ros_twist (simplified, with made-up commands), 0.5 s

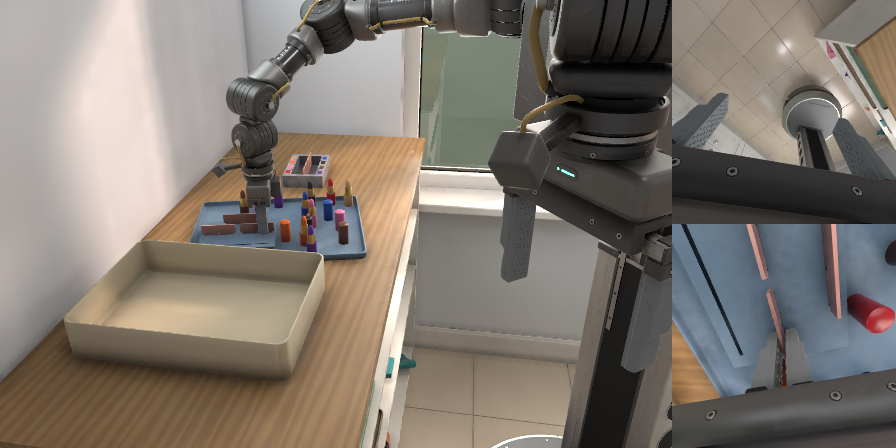R 508 -507 894, 0 0 -100, -39 -92 0, 6. L 563 394 1259, 0 0 -100, 0 -100 0, 110. Base. Camera 868 658 1519, -37 -81 -46, -90 43 -3

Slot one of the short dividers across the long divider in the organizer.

right_twist: {linear: {x: 0.000, y: 0.000, z: 0.020}, angular: {x: 0.00, y: 0.00, z: 0.00}}
right_gripper: {position: 0.000}
left_twist: {linear: {x: 0.000, y: 0.000, z: 0.000}, angular: {x: 0.00, y: 0.00, z: 0.00}}
left_gripper: {position: 0.110}
cmd_vel: {linear: {x: 0.000, y: 0.000}, angular: {z: 0.000}}
